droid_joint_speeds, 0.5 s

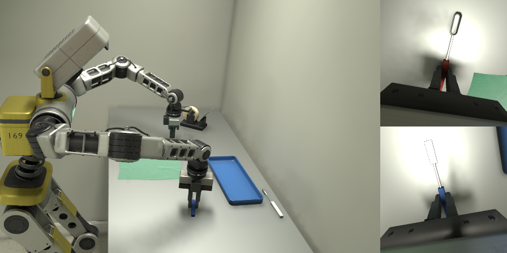R joints 108 38 -125 78 -70 71 -46, 526 -259 12, 0 0 -100, 98 -20 0, 12. L joints 107 38 -122 81 -72 71 -149, 521 243 12, 1 0 -100, -9 -100 0, 12. Torso joints 368. Base. Camera 248 -1324 795, 20 89 -41, 98 -18 9

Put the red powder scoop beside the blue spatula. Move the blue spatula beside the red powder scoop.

[0.17, 0.01, 0.06, 0.05, 0.05, 0.18, 0.04, 1.00, 0.11, 0.01, 0.06, -0.02, 0.05, 0.15, -0.03, 1.00, 0.000, 0.001, 0.000, 0.000]
